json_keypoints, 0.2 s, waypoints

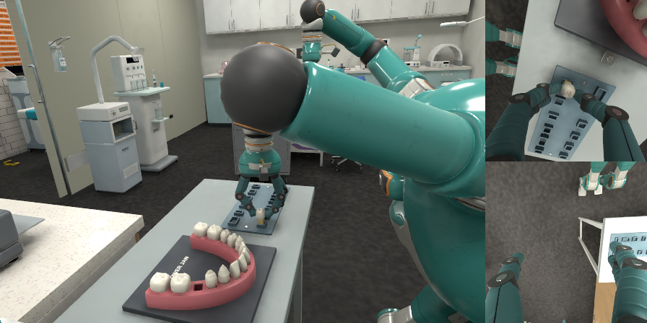R 371 -327 253, 0 0 -100, 0 100 0, 126, tips 0 -75 146, 12 74 147, -12 74 147. L 437 90 46, 1 0 -100, 95 31 1, 25, tips 0 19 146, 12 -14 147, -12 -31 147. Base. Camera 272 701 391, 30 -89 -34, -95 -30 -6
{"right": {"points": [371.3, -327.3, 372.6, 371.2, -400.3, 252.5, 371.4, -254.2, 252.6], "thumb": [0.0, -74.9, 145.6], "index": [11.5, 73.7, 146.7], "middle": [-11.5, 73.7, 146.7]}, "left": {"points": [436.6, 90.1, 165.8, 458.4, 97.3, 46.0, 416.0, 83.6, 45.7], "thumb": [0.0, 19.1, 145.6], "index": [11.5, -14.3, 146.5], "middle": [-11.5, -30.8, 146.8]}, "base": [0.0, 0.0, 0.000]}

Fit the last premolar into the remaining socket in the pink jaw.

{"right": {"points": [371.1, -326.7, 372.5, 371.0, -399.6, 252.5, 371.2, -253.5, 252.6], "index": [11.5, 73.6, 146.8], "middle": [-11.5, 73.6, 146.8]}, "left": {"points": [436.1, 90.3, 167.8, 451.2, 94.9, 48.0, 423.2, 86.0, 47.7], "thumb": [0.0, 15.1, 144.6], "index": [11.5, -11.0, 145.9], "middle": [-11.5, -30.4, 146.7]}, "base": [-0.3, 0.1, 0.000]}
